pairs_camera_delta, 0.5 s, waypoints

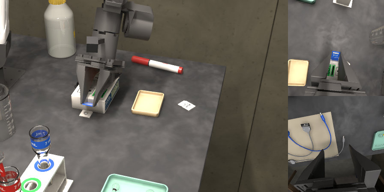R -176 267 399, -2 79 62, 22 -60 77, 75. L -115 8 908, -17 98 9, -96 -18 19, 24. Camera 579, 2 -82 -57

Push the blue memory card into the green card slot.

R: position x=+0 y=+0 z=+0 | L: position x=+3 y=-16 z=+0 rotation rx=+9.2 ry=+1.8 rz=-1.8 grip=-1
